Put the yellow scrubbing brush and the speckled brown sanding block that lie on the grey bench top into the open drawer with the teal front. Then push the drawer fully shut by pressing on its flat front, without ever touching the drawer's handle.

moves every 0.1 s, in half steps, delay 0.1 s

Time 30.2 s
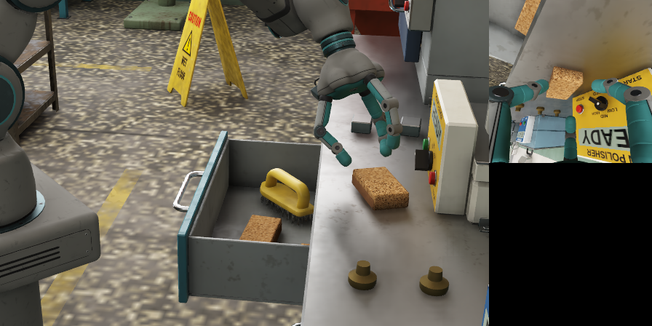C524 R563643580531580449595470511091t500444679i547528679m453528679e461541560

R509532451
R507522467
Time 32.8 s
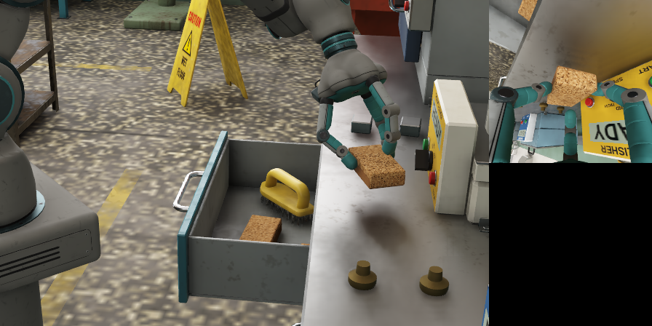C524 R562640571531580449595470512063t500455679i538525679m472516675e458535554

R498498499
R488492500
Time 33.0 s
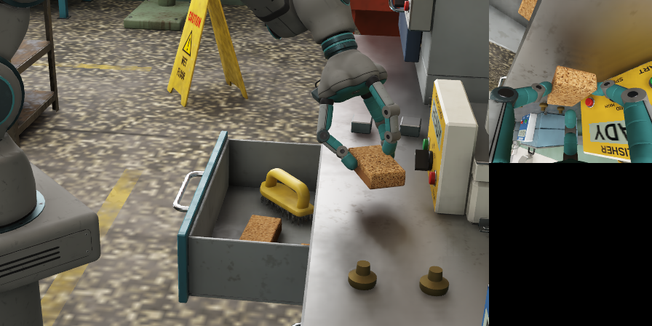C524 R562640571531580449595470511063t500455679i538525679m472516675e459535554

R476486501500502500500
R450486504500512500500
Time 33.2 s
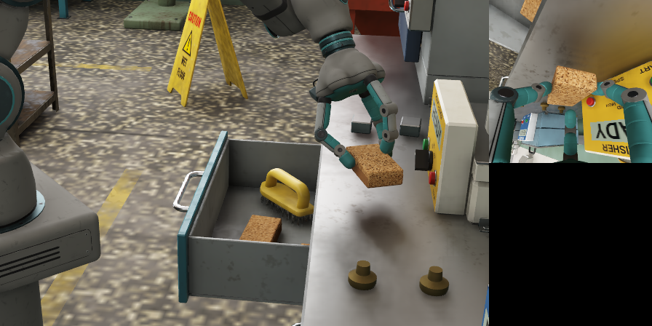C524 R560639571531580449595470511063t500455679i539525679m472516675e458535553

R426490506500520500500
R410494508500528500500
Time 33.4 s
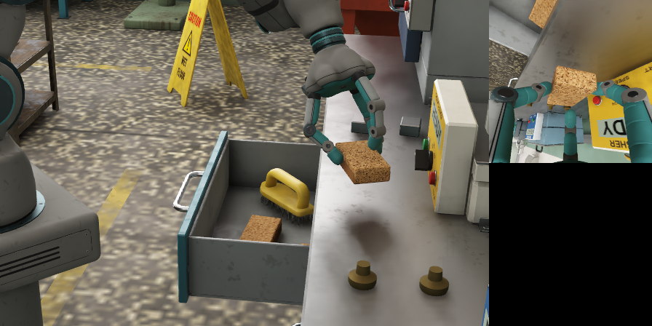C524 R554637571528580448595470506063t500455679i539525679m472516675e455533553

R406496507499534502500
R403502508499536502500
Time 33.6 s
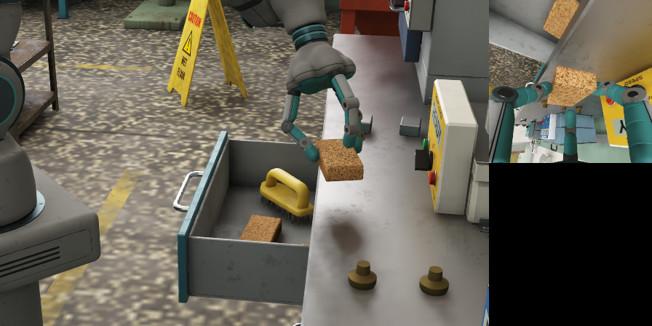C524 R544637572523580445595470495063t500455679i539525679m472516675e452530553

R402510505499538502500
R408526504499538502500i491487496
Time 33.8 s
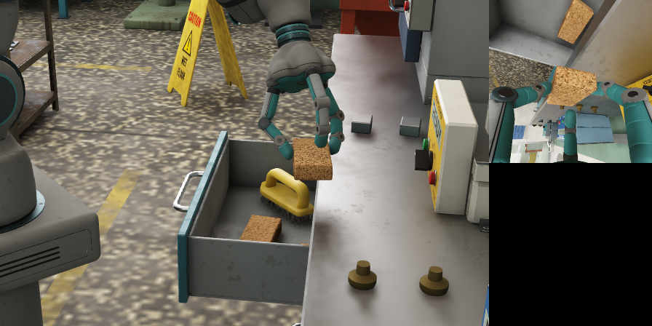C524 R533637572516580442594469483063t500455679i539525679m472516675e449529553

R416544506501536503500
R430562506501536503500
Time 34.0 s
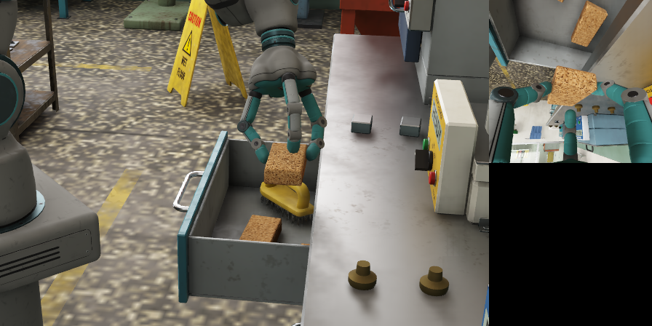C524 R520642573505580441589470467063t500455679i539524679m472516675e446529555

R446578504499538502500
R460590501499538502500
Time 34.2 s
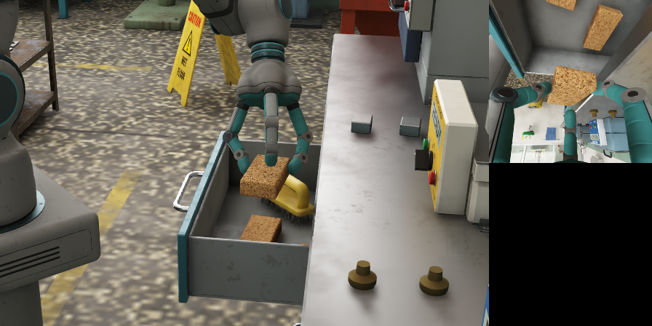C524 R515648573499580440586470458063t500455679i539524679m472516675e447531556

R471596501502536501500
R483598501502532501500
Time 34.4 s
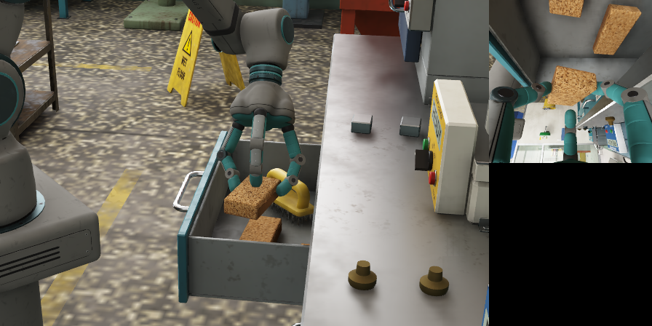C524 R511658573490580440579470447063t500455679i539524679m472516675e450536560

R493598500502526501500
R497596498502514501500
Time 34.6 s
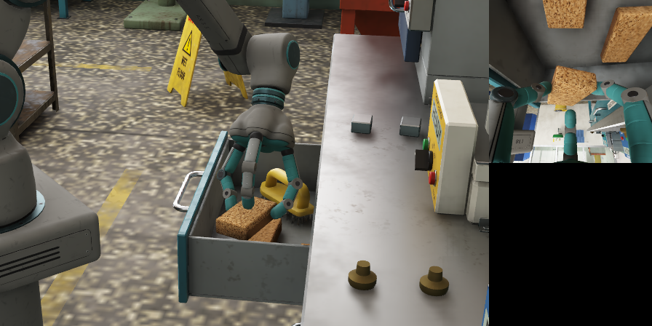C524 R509669574483580442572470438063t500455679i539524679m472516675e454542563

R498592499503504499500i492487497
R500578500
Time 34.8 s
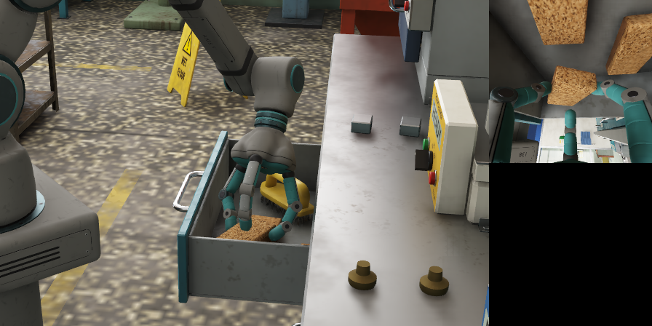C524 R509680573480580443570470435063t500455679i539524679m472516675e458549566

R500560500
R500538500
